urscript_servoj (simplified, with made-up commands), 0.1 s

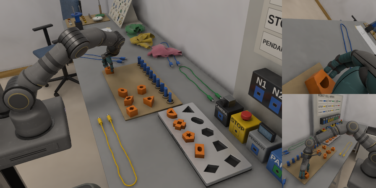R joints 6 53 51 81 -3 49 -76, 443 321 37, 0 0 -100, -26 96 0, 45, tips 13 10 104, 20 68 105, 5 68 105. Torso joints 525. Base. Camera 247 -823 635, 25 79 -56, 93 -35 -7
servoj([0.0965, 0.9193, 0.8872, 1.4220, -0.0453, 0.8591, -1.3253])
rq_move(111)
set_thumb([0.013, 0.010, 0.104])
set_index([0.020, 0.068, 0.105])
set_middle([0.005, 0.068, 0.105])
set_torso([0.525])
set_base([0.000, 0.000, 0.0000])

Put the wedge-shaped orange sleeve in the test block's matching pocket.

servoj([0.0976, 0.9190, 0.8874, 1.4225, -0.0452, 0.8594, -1.3258])
rq_move(118)
set_thumb([0.013, 0.013, 0.104])
set_index([0.020, 0.066, 0.105])
set_middle([0.005, 0.066, 0.105])
set_base([0.000, 0.000, 0.0001])
